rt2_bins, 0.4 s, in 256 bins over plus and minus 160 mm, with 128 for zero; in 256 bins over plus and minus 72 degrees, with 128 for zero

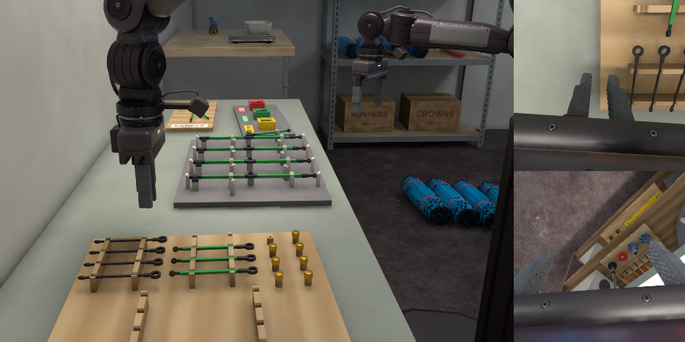R 352 -148 81, 0 0 -100, 0 100 0, 110. L 321 636 83, 0 0 -100, -61 79 0, 18. Base. Camera -298 1130 412, 59 -73 -35, -78 -63 0

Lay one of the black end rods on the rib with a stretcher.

0 128 128 128 128 128 128 0 114 164 116 128 128 136 214 128 128 128
